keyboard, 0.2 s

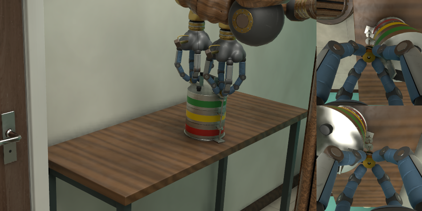R 152 516 1903, 0 100 0, -9 0 100, 24, tips 0 -22 177, 22 0 177, 0 21 177, -21 0 177. L 246 517 1755, -1 100 0, -100 -1 -9, 24, tips 0 22 177, 23 0 177, 0 -22 177, -21 0 177. Camera 711, 1 32 95, 100 -4 0

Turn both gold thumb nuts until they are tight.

R> x10 thumb 0 7 -5 index -11 0 -7 middle 0 -12 -8 ring 11 0 -7 L> x12 thumb 0 -7 -5 index -15 0 -8 middle 0 13 -8 ring 13 0 -8
